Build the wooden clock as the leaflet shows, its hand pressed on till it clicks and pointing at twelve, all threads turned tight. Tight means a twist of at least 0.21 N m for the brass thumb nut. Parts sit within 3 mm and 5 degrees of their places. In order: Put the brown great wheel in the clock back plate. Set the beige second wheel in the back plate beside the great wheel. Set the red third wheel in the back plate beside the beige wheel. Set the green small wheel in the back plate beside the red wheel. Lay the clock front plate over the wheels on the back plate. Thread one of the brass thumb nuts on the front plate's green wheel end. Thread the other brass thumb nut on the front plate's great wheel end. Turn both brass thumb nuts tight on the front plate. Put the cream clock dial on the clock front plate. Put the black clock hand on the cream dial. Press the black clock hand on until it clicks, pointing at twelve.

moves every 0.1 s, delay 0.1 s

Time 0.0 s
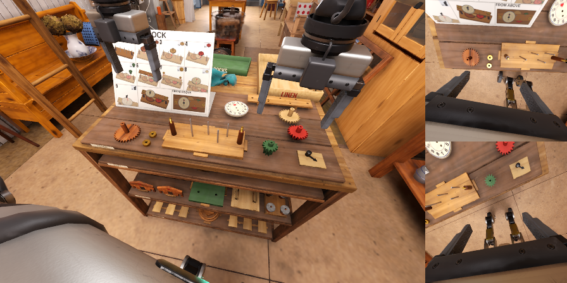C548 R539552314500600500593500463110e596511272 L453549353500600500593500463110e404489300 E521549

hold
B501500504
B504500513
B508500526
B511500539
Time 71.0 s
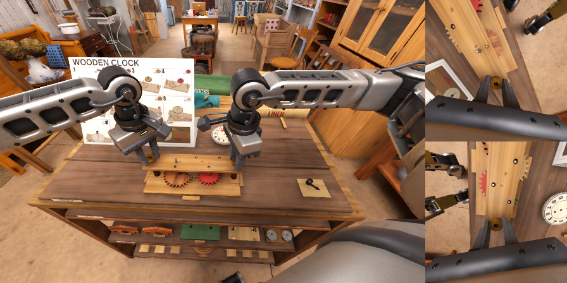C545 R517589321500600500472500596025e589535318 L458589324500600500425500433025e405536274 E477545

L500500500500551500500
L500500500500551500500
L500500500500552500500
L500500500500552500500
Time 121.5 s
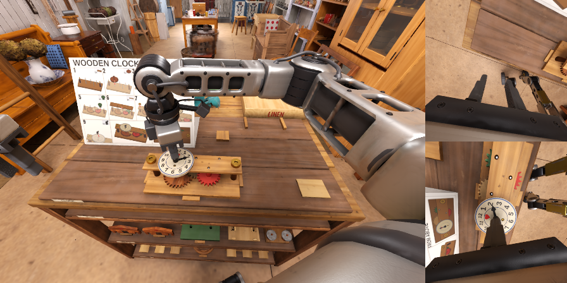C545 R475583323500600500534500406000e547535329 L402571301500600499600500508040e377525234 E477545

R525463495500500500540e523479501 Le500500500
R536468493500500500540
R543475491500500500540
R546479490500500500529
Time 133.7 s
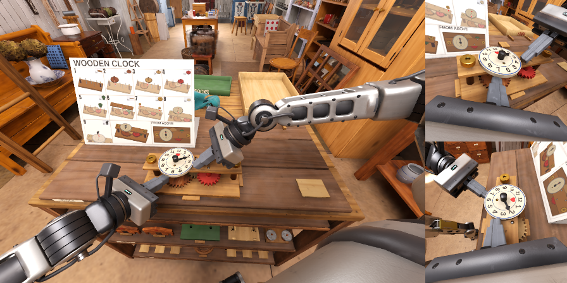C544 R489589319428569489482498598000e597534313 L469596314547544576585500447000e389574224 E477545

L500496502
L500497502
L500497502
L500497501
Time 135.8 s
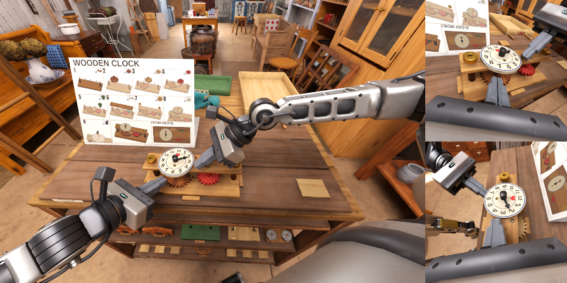C545 R490589319430570488482499598000e597533313 L467596311547544576585500447010e387573220 E477545

R502496500500499493508 L479494484490494505503
R500491502502498489503 L473491486488493507515
R495486502503497485500 L470490488486492507500
R492486502504496483515 L469489490485492506508
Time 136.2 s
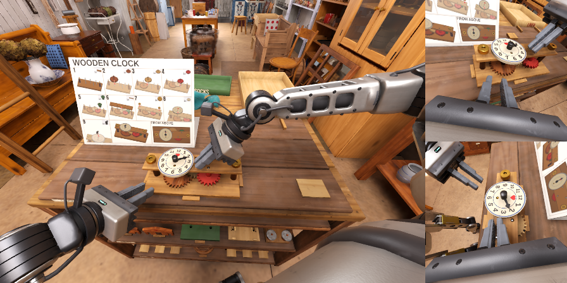C545 R490587318437577487481501598006e595531315 L458593303537558573589500455019e382565216 E477545

R489488503505496482500 L469488493485492506500
R487490504504496482507e456476519 L470488494485492506508
R485492505504496482500 L469488495485492505500
R484495505505497483500 L469489496485492505508
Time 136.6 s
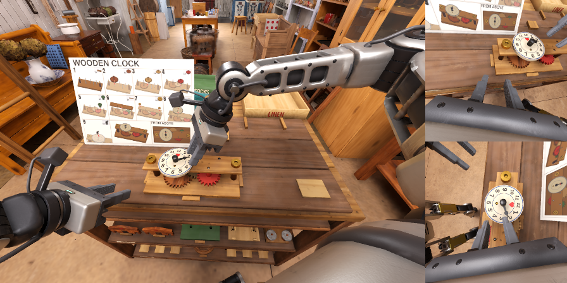C545 R486582320461591489475501597028e579522323 L444588300522576561594500466035e378555219 E477545

R484498504506497483500 L469488497485492504500
R484501504506496483500 L470487498485492504507
R485505504505496484500 L469487499485492504500
R487507503505497486503 L470488499484492503500
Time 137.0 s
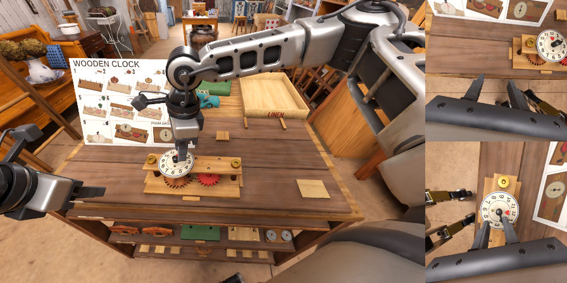C545 R479581322487599495470500595028e557515328 L430582298510589544598500478050e376548223 E477545

R492505502503498492500 L470488500484492502500
L470488501485492502500
R501501500500500500500 L471488501485492501500
L471488501485492501500
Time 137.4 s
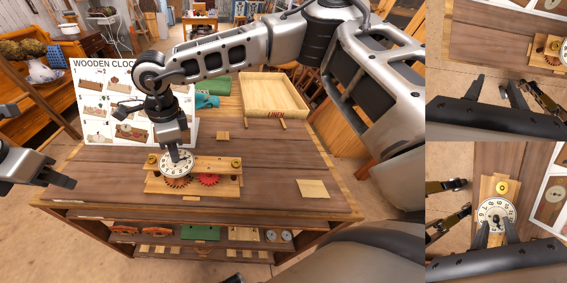C545 R475582323501600499467501594031e545513327 L418577298503597525599500489050e376544229 E477545

L474490502486493501500e501484515
L479492502488494501500e501482513
L488495501e501490507
L496499500498499500500
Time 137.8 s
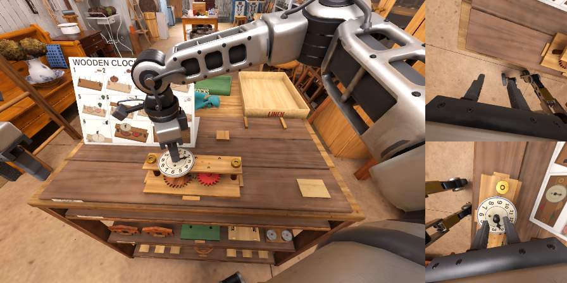C545 R475582323501600499467501594031e545513327 L405571299500600501600500501050e377537235 E477545

L499500500
L500500501
hold
hold
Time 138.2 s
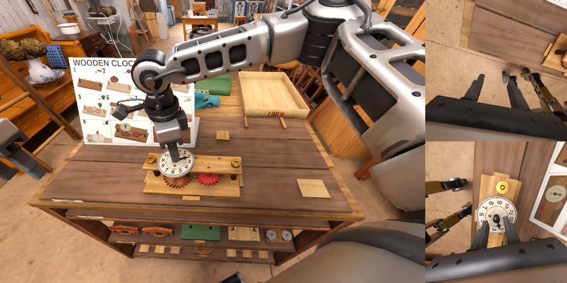C545 R475582323500600499467501594031e545513327 L404571299500600499600500502050e377536236 E477545

L501501499
hold
L500500499
hold
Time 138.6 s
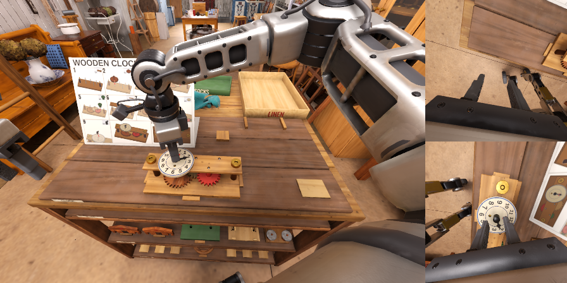C545 R475582323500600499467501594031e546513327 L404571299500600500600500502050e377536236 E477545

hold
hold
R500506501
R499512501
R499513501
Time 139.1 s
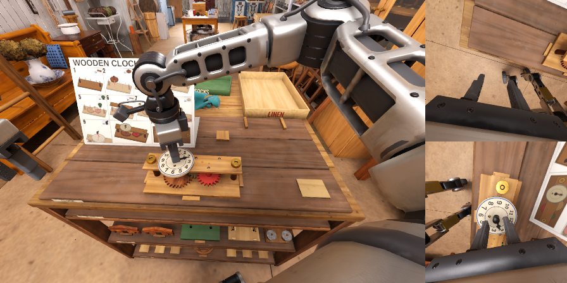C545 R475584323500600499467501594031e545514327 L404571299500600500600500502050e377536235 E477545

R500511500
R501507500
R500502500501500500500
R500500500
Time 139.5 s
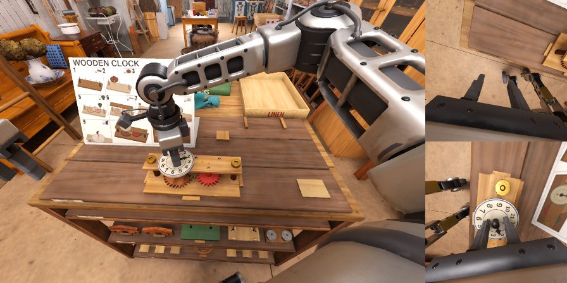C545 R475588323501600500467501594031e545516328 L404571299500600500600500502050e377536235 E477545

R500500500500500500469
hold
hold
hold
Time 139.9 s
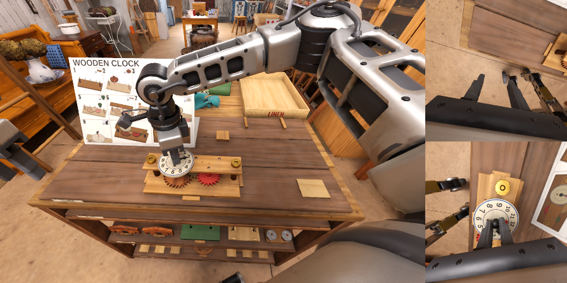C545 R475588323501600500467500594015e545516328 L404571299500600500600500502050e377536235 E477545

R500500500500499500500
R500500500500493500500
R500500500500486500500
R500500500500483500500
R500500500500483500500
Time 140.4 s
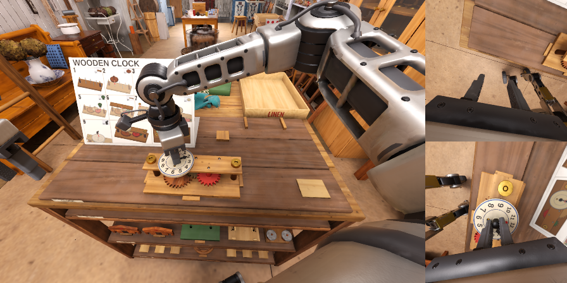C545 R475588323501600500457500590015e545516328 L404571299500600500600500502050e377536235 E477545

R500500500500483500500
R500500500500483500500e500499500
R500500500500483500500
R500500500500483500500
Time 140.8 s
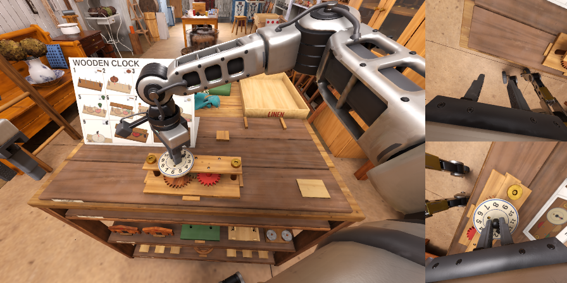C545 R475588323500600500435500576015e545517328 L404571299500600500600500502050e377536235 E477545

R500501500500483500500
R500500500500483500500
R500500500500483500500
R500500500500483500500
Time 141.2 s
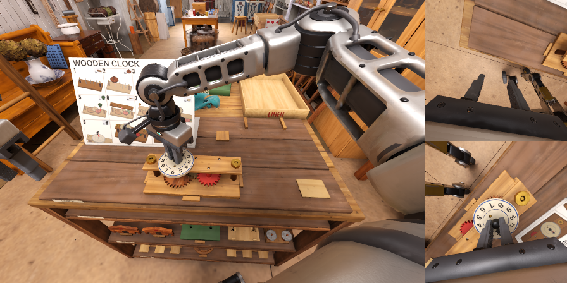C545 R475588323500600500417500556015e545517328 L404571299500600500600500502050e377537235 E477545

R500500500500483500500
R500500500500483500500
R500500500500483500500
R500500500500483500500
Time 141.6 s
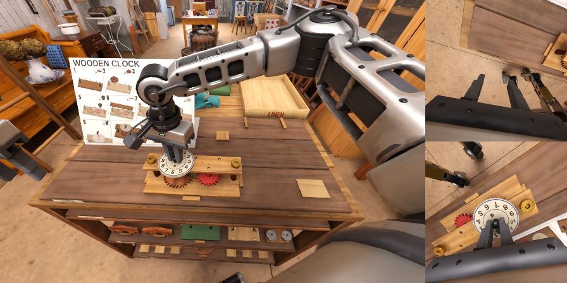C545 R475588323500600500405500532015e545518328 L404571299500600500600500502050e377537235 E477545

R500500500500483500500
R500500500500485500500
R500500500500491500500
R500500500500497500510
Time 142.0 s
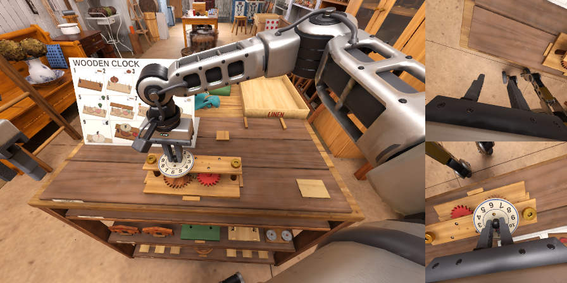C545 R475588323500600500400500507015e545519328 L404571299500600500600500502050e377537235 E477545

hold
hold
hold
R500499500
R500495500
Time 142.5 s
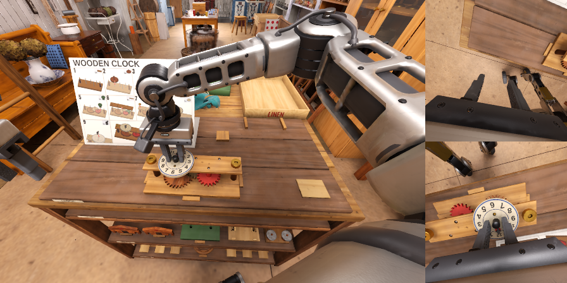C545 R475588323500600500400500504025e545519328 L404571299500600500600500502050e377537235 E477545

R500490500
R500488500
R500490500
R500494500
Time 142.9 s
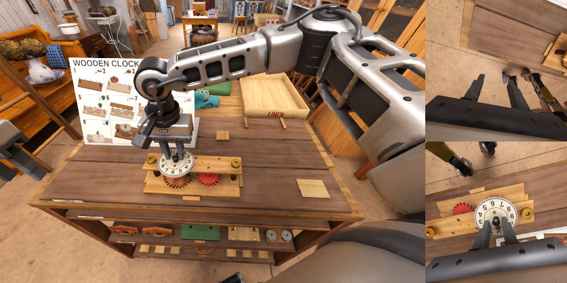C545 R475584323500600500400500505025e546517328 L404571299500600500600500502050e377537235 E477545

hold
hold
hold
R500500500500500500475
R500501500
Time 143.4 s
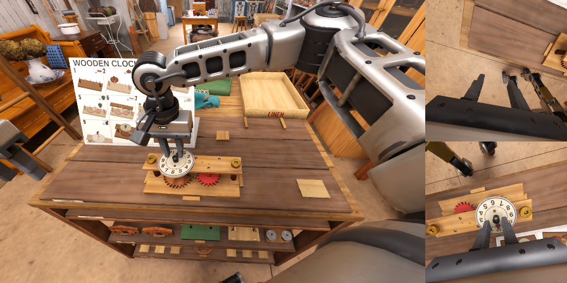C545 R475583323500600500400500505025e546516328 L404571299500600500600500502050e377537235 E477545

R500503500
R500505500
R500505500
R500505500
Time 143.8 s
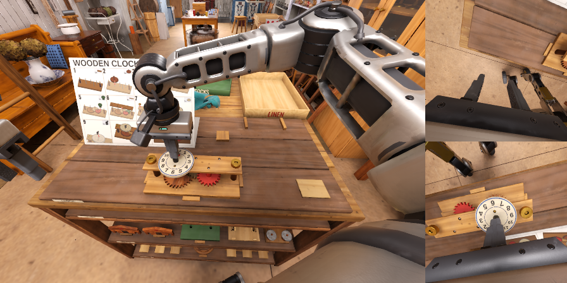C545 R475584323500600500400500505000e546517328 L404571299500600500600500502050e377537235 E477545

R500507500
R500509500
R500511500
R500512500
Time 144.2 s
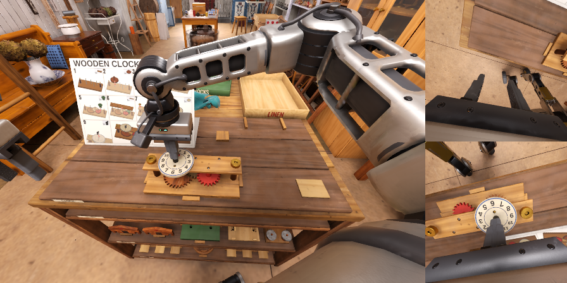C544 R475585323500600501400500505000e546517328 L404571299500600500600500502050e377537236 E477545

hold
hold
R500499500e500495499 L499501501500500500500
R502484500499500500510
R512469497500500500509 L500499501
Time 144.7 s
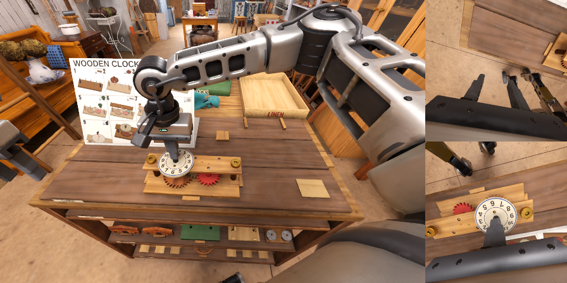C545 R475584323500600500400500505000e545516328 L404571299500600500600500502050e377537235 E477545

R525463494500500500540
R536468492500500500540
R543475491500500500540
R545479490499500500521
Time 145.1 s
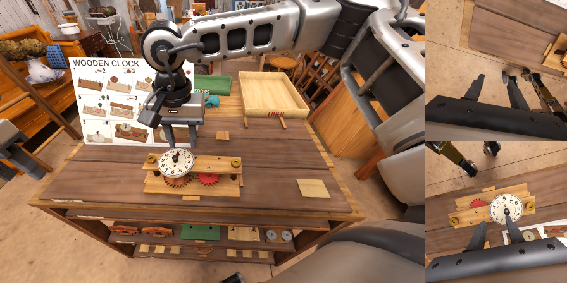C545 R485570321500600500400500505049e556509326 L404571299500600500600500502050e377536235 E477545

R544481490
R537486492
R527490494
R514495497
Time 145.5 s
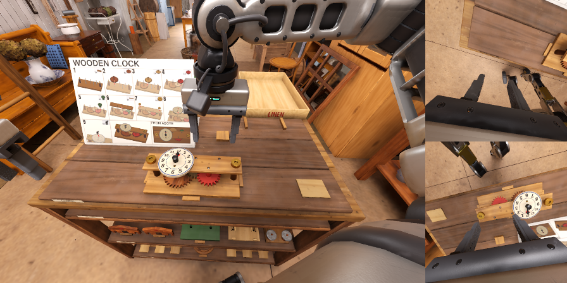C545 R503562317500600500400500505070e575508322 L404571299500600500600500502050e377536235 E477545

hold
R500500500
hold
hold
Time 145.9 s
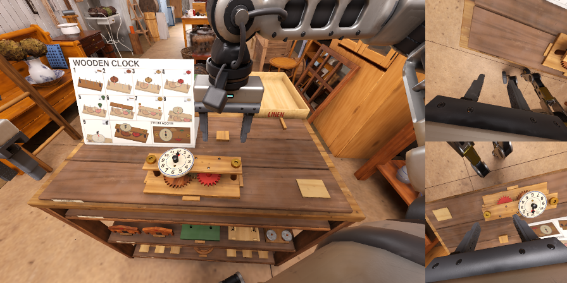C545 R507561316500600500400500505070e579508320 L404571299500600500600500502050e377536235 E477545

hold
hold
hold
hold
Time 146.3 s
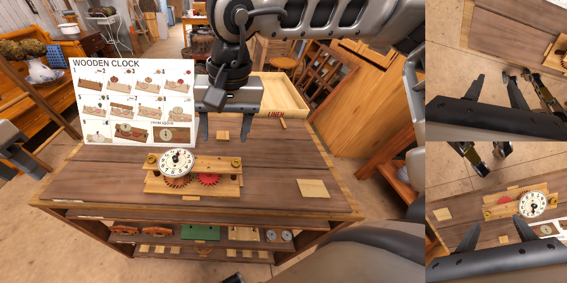C545 R507561316500600500400500505070e579508320 L404571299500600500600500502050e377536235 E477545

hold
hold
hold
hold
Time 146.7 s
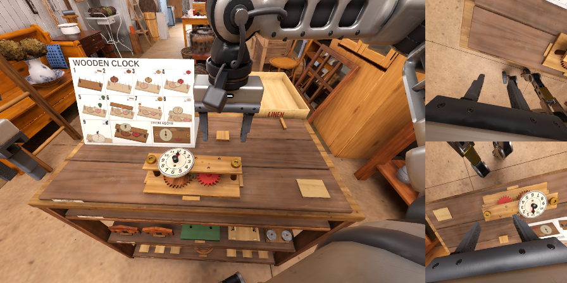C545 R507561316500600500400500505070e579508320 L404571299500600500600500502050e377536235 E477545

done
